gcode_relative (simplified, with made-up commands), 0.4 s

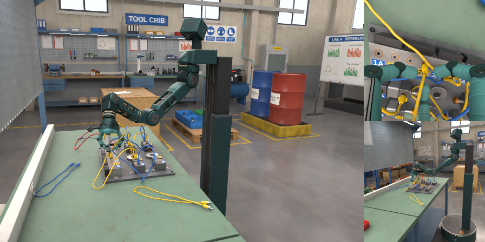R 554 309 950, -1 0 -100, -21 -98 0, 29, tips 0 -21 137, 22 13 137, -19 11 137. Base. Camera 570 1611 1414, -27 -93 -24, -96 27 2

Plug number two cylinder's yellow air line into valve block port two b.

G91 G1 X7.3 Y-13.4 Z104.4 A1.3 B-1.1 C-2.7 S26.1
M100 (index) -2.8 -1.6 0.1
M100 (middle) 1.0 -0.9 -0.8
